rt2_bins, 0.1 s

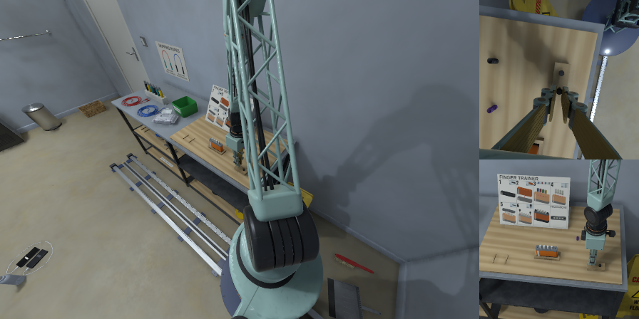R 427 -367 86, 0 0 -100, 0 100 0, 12. Base. Camera 28 147 860, 40 -52 -75, -80 -60 0

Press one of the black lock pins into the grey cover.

0 136 127 139 128 128 128 255 128 128 128
